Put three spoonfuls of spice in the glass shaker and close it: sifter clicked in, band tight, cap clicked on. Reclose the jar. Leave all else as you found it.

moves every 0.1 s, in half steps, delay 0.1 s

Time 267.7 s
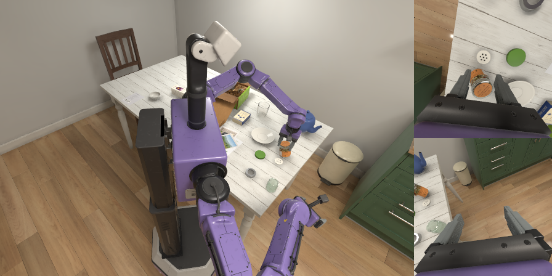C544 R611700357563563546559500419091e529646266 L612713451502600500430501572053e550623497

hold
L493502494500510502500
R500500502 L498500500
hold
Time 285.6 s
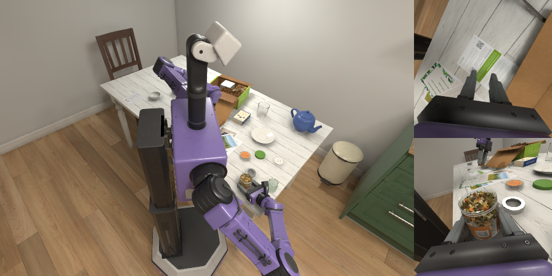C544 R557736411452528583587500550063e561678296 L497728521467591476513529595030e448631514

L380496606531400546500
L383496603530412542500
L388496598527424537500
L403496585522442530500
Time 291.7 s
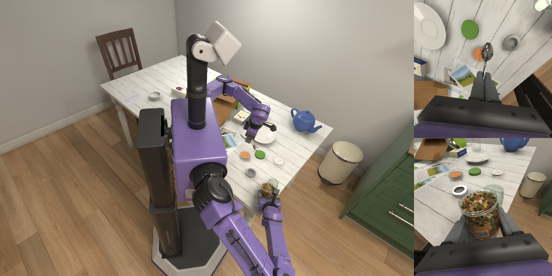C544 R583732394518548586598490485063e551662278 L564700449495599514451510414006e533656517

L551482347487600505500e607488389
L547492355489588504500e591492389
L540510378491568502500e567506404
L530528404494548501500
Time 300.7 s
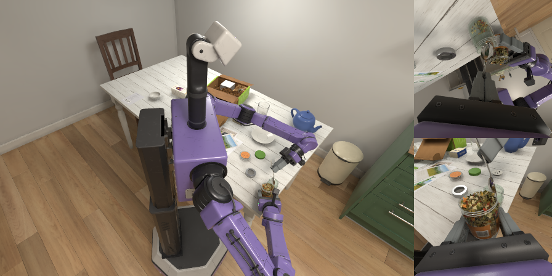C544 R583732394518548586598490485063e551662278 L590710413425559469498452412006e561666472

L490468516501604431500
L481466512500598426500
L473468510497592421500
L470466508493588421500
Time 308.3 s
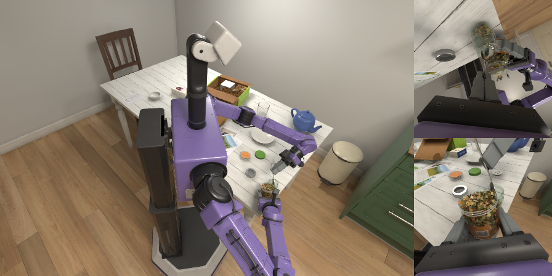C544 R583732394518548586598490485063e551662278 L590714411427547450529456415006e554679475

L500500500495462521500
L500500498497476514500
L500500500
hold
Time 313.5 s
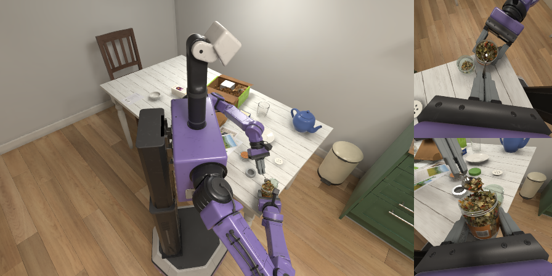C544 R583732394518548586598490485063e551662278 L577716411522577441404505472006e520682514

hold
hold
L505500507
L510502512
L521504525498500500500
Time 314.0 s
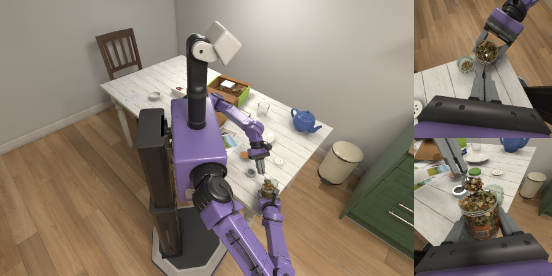C544 R583732394518548586598490485063e551662278 L578716411522578441404505472006e520682514

L531508536
L539512544e486496509
L540516548498500500500
L537522543
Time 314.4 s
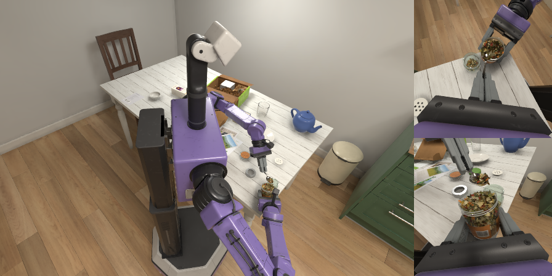C544 R583732394518548586598490485063e551662278 L582717416522577440404505472006e518680515

L531530536502500500500
L524532528508500502500
L518532522516498504500
L511516515529498509500
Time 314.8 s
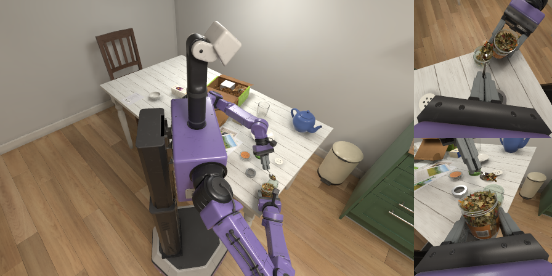C544 R583732394518548586598490485063e551662278 L587722422521578441404505472006e518680515

L505498507541500511500
L504482501550500513500
L503476497556500515500
L503474495558498517500
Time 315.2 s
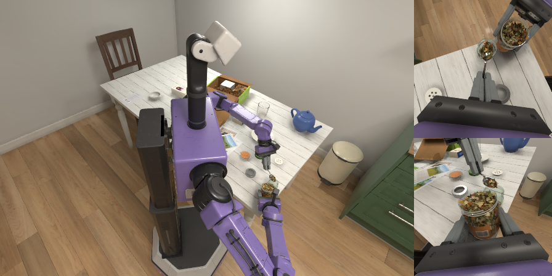C544 R583732394518548586598490485063e551662278 L588723423517588455404505473006e526678513

L502472490560500518500
L503472488562500518500
L504472482562500518500e611430406
L505474479563496520500e605428390
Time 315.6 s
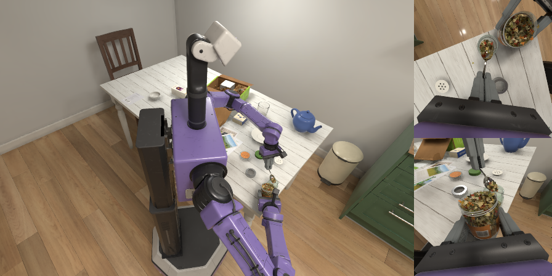C544 R583732394518548586598490485063e551662278 L589718422508599488403504475006e547667501

L506478475562492524500
L507480469564484533500
L508482465562474543500
L508484465550456550500
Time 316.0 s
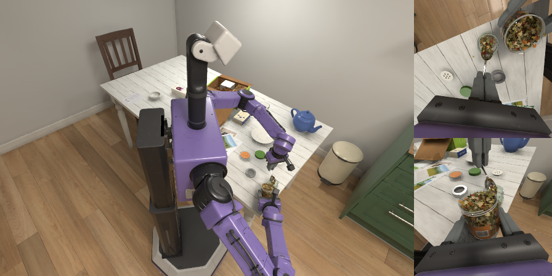C544 R583732394518548586598490485063e551662279 L590715418493597521404500471006e561656480

L507488471533440553500
L502492480512420554500
L501496488498406555500
L500500492490398555500
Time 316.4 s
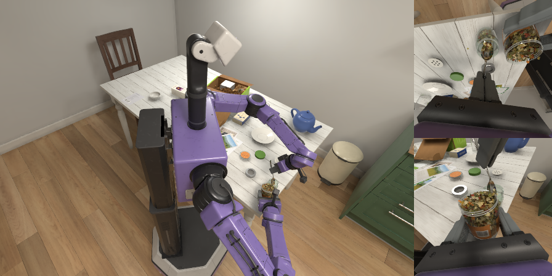C544 R583732394518548586598490485063e551662278 L590714413458585530421482441006e565654463

L499500494487394557500
L499502494487392557500
L499500494487392557500
L499500496488396555500e456602560
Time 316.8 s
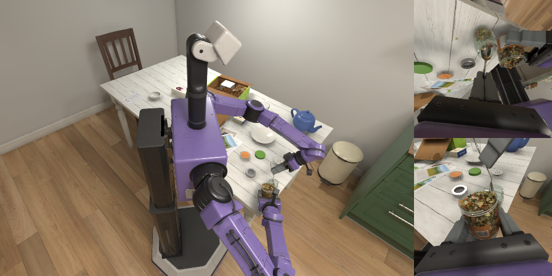C544 R583732394518548586598490485063e551662278 L590714412428568491473461412006e562664466

L500500498489404551500
L502500500490418543500
L502500500492432535500
L502500498494448527500e452562538
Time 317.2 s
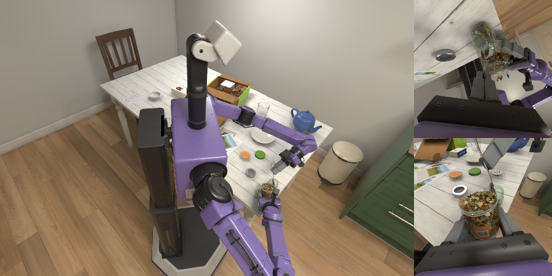C544 R583732394518548586598490485063e551662278 L590714411426549454524456414006e556676473

L500500498496462520500
L500500498497476514500
L500500500
hold
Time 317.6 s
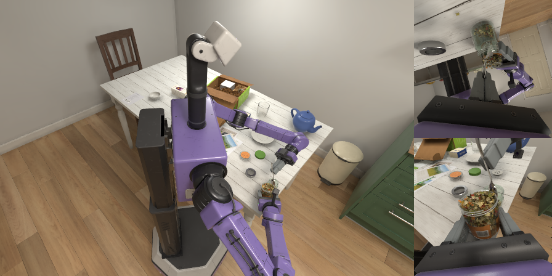C544 R583732394518548586598490485063e551662278 L591714411434538435551458425006e549685479

hold
hold
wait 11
R495494503500498500500 L500484500
R490488506500496500500 L500468500e505486515
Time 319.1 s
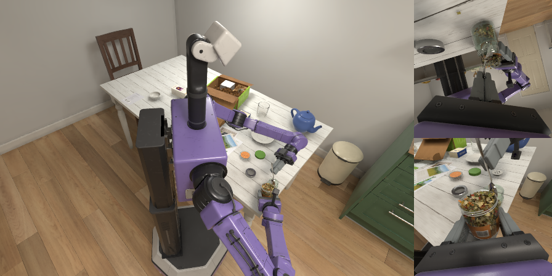C544 R583732394518548586598490485063e551662278 L591714411435537434552459425006e549685479

R480476514502490500500 L500444500e505480522
R468468522506482501500 L495428505502500500500e504478530
R456462531508474502500 L477430530509494506500e486484554
R447462537511466505500 L454444559519490515500e464492580
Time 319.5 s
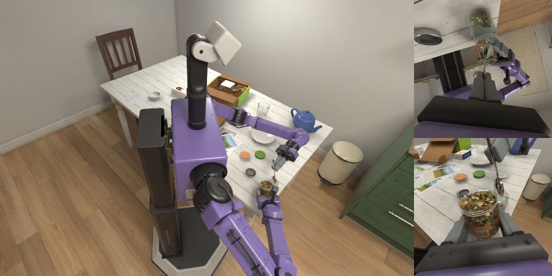C544 R580728396511546588599491493063e552661279 L590704412435538434552460425006e549682483

R437466543511460505500 L430468591530484523500e437494609
R432474546513456507500 L413488612539480529500e422490620
R430482548512454509500 L405502622545476535500
R431492544512454509500 L404510626553472539500e400472617
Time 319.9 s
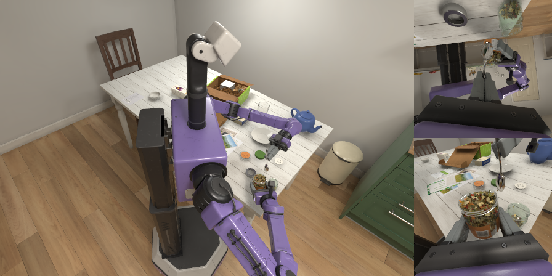C544 R570724403490540591599494514063e555663282 L579701427437542435564480426006e539681500

R434508540512454511500 L402516626558468542500e395458612
R439524535512456511500 L402518626562464545500e393446603
R448542529510460510500 L402520626564460545500e390430596
R463552520508464508500 L400522625565458547500
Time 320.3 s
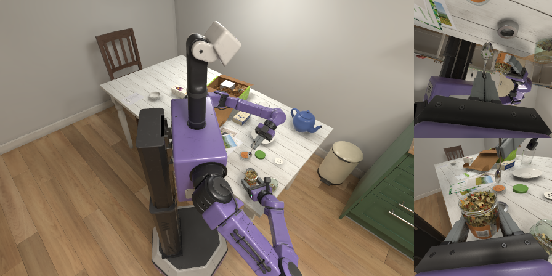C544 R560726409466533588593498537063e559670289 L564703446439549437577518439006e522675517

R477554511506472508500 L401522623567454548500
R487548505503480505500 L397524622571450549500
R494538501502488502500 L395522620573446549500
R496528501 L392522617573442549500
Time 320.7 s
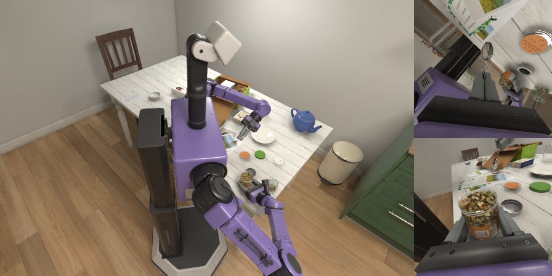C544 R557733411454529584588499548063e561675294 L551706462442555440580550468006e509665526

R498518500 L388522614573440549500
L385522611571436549500
L383522609571434547500
L382524607571432547500
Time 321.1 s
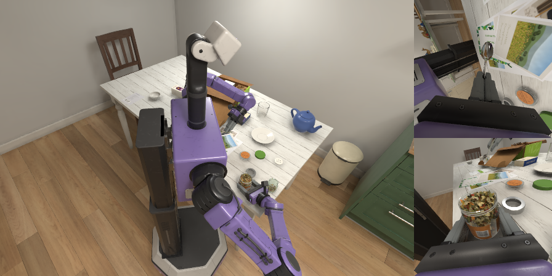C544 R557736411452529583587499550063e562677296 L532710482446564445564573523006e486643530

L378522604570430544500e417376469
L377522601566428544500
L374520597565428541500
L372520594563428539500
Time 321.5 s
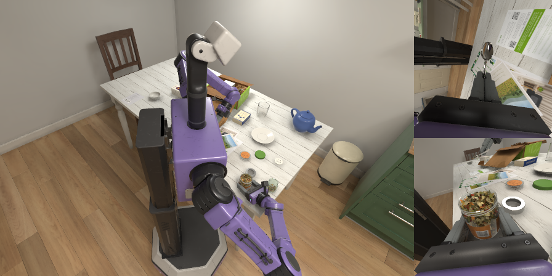C544 R557736411452529583587499550063e562677296 L516713496450570449534570563006e476629527

L371520590560430536500e442418448
L370522588556430533500e450428448
L368522587553432530500e458438450
L368522585551434530500e463454457
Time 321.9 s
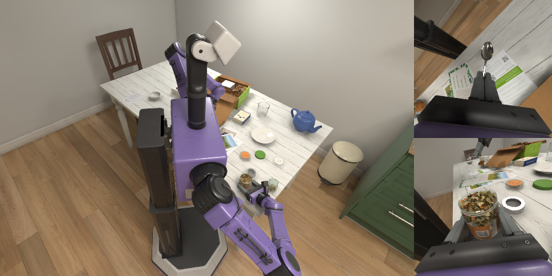C544 R557736411452529583587499550063e562677296 L496717509455576454493549587006e466615519

L368522585547438527500e468464462
L368524585544440524500e472478471
L372526586538444521500e478490481
L378528585535450518500
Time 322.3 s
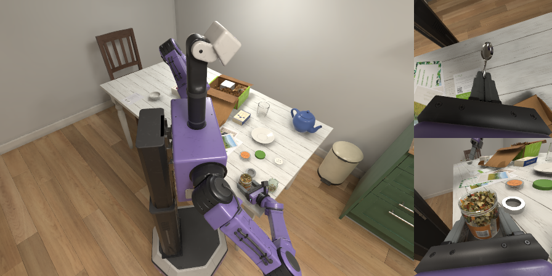C544 R557736411452529583587499550063e562677296 L474721524460582459454521586006e460609512

L398534580528458514500
L420536572522468511500
L455538555515480507500
L485536540
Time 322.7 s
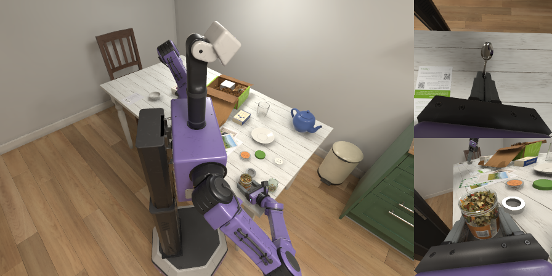C544 R557736411452529583587499550063e562677296 L460727536462584462436507577006e458612513

L508536528
L519534523
L518534518
L515536516
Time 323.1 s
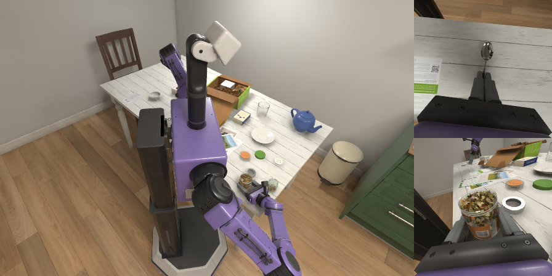C544 R557736411452529583587499550063e562677296 L461732540462585462435505576006e460617517

L510536508500500500500
L507532506
L503528503
L502524500e514514511
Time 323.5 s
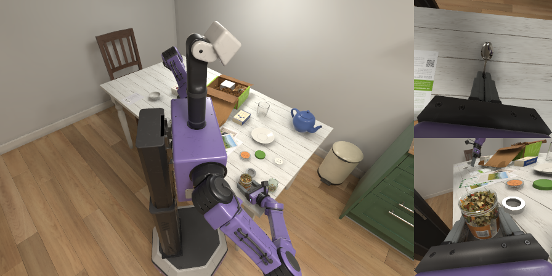C544 R557736411452529583587499550063e562677296 L462737541462584462435505576006e462621520

L500516500
hold
L500502500
hold
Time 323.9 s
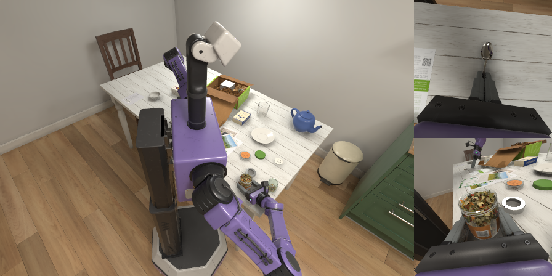C544 R557736411452529583587499550063e562677296 L462739541462585462435505576006e463622521

hold
hold
R500504498498500500528 L500502500500500500524
hold
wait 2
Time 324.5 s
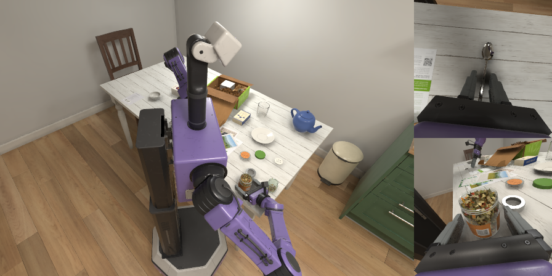C544 R557736410452529583587500550091e562677296 L462739541462585462435505576030e463622521

R503498497 L501494504
R509496486 L503480507
R517490471 L508456510500504498500
R525484454 L514426511499512494500
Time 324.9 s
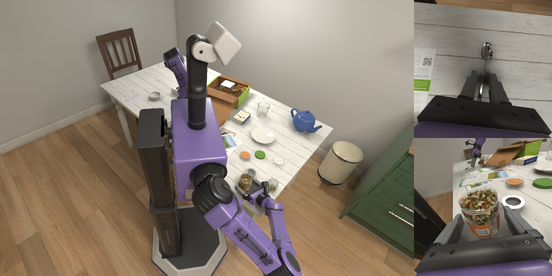C544 R557736410452529583587500550091e561676295 L463738542462585463435505576030e462621520

R532480442 L536412506497524487500
R538478433 L563412492497540479500
R542474434500508500500 L597432477494554470500e485450466
R543466436500520500500 L627458463495566466500e491466477
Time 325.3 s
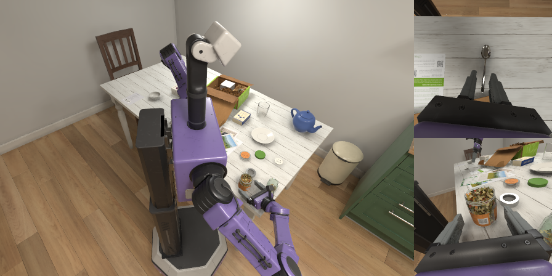C544 R562733401453529583587500550091e559672289 L468725542464587467447510584030e459613514

R548456449502538500500 L643478456494574464500e498484491
R554446469502558500500 L652492452496582462500e502502502
R566454488504574501500e424484438 L655500451497588460540e504512509
R579472497504584501500e423510452 L657502447497594458540e509518516
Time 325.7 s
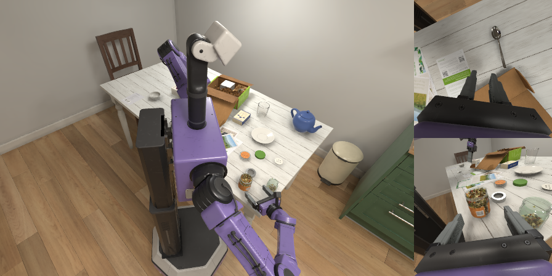C544 R570726394471529591595499531091e550666279 L490721536470593478486519597031e459611513

R587502497502586500491e421538470 L656504443497600458527e514524522
R588528493502584500500e419566486 L655504439499606459500e519528527
R576544490502572500500e424576499 L653504432503610460500e526532528
R558546488502556500500e435572508 L652504428507614461500e532534532
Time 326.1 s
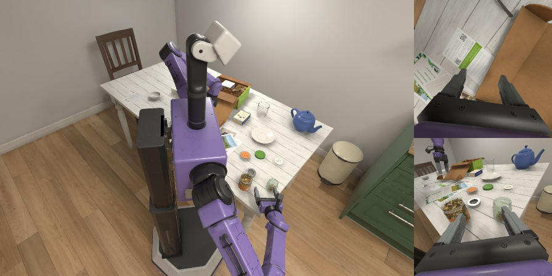C544 R583726394512528595599499488082e538674276 L514722527482598490542517589072e462615517

R537536490500536500500e451554509 L648502418509616461500e539538535
L643502413513618462500e545544537
R509512498 L638502404514620464500e555550539
R502506498500504500500 L635502399518620465500e565560539
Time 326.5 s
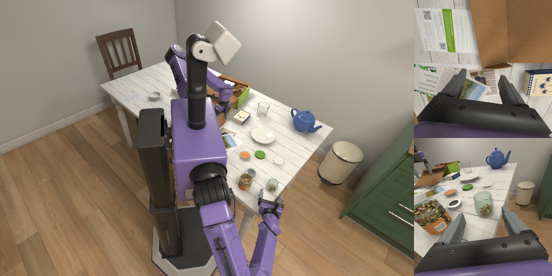C544 R588731392530528591595500469082e533680277 L536722515499600501588500548072e469622523

L631500392522620468500
L628500387526618467500
L624500384530616468500
L622502384532612468500
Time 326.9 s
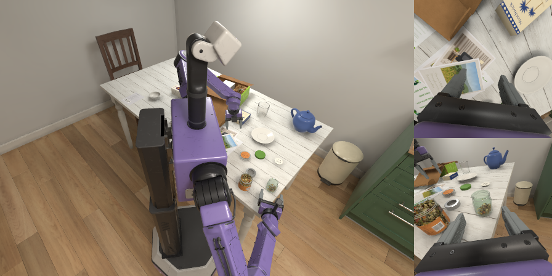C544 R589732392531528591595500467082e532681277 L556723499519598506597482485072e480634529

L622504384533608471500
L624506384535602471500
L626510387537596471500e602644482
L627512389539590472500
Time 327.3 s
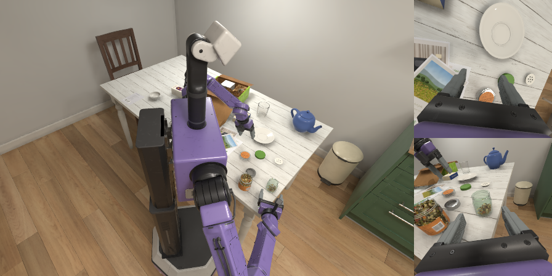C544 R588731392531528591595500467082e532681277 L575723481538592507569477431072e495654530

L629516392539582474500
L630518394536576475500
L627520399534568477500
L619522408531558480500
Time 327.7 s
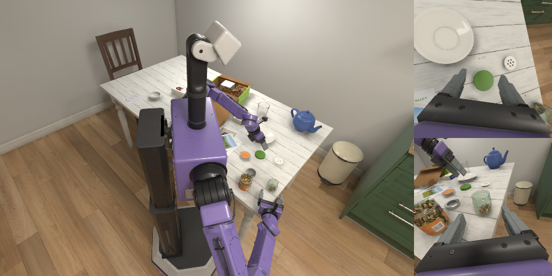C544 R589731392531528591595500467082e532681277 L595725464553585504529486405072e512672522

L603522423526546483500
L583520439519534488500
L558514460512522490500
L532510478
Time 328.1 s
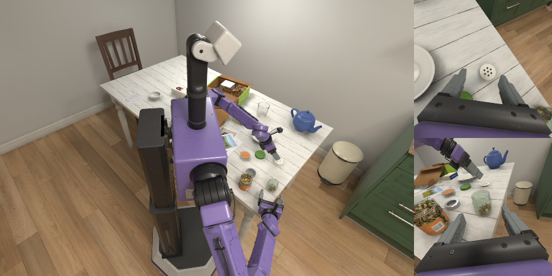C544 R589732392531528591595500467082e532681277 L611728452560580501504498400072e524678514

L512506490
hold
hold
hold
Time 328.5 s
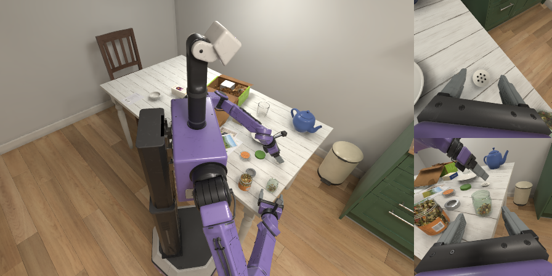C544 R588731392531528591595500467082e532681277 L614729450562579501501500400072e525678513

R504502511 L504510501e497510495
R509504525 L508520502500502500500
R515510544 L514536501
R520516558500500502500 L516546502
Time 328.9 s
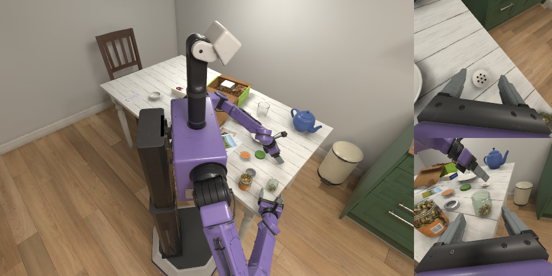C544 R590732395531527591595500467082e534682279 L615731451562579500501500400072e525680512

R522518564 L516544500
R522518564e536538549 L512538501
R520516558 L508524500
R514512546
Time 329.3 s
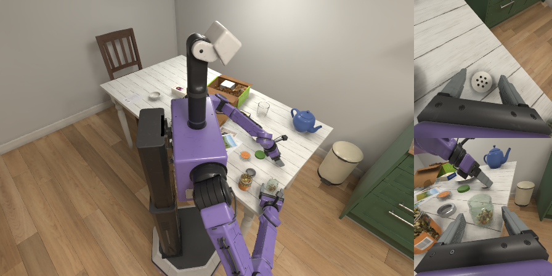C544 R593735405531528591595500468082e540688286 L617738451562579500500500400072e525682510

R509508531 L500504500
hold
hold
L500500500
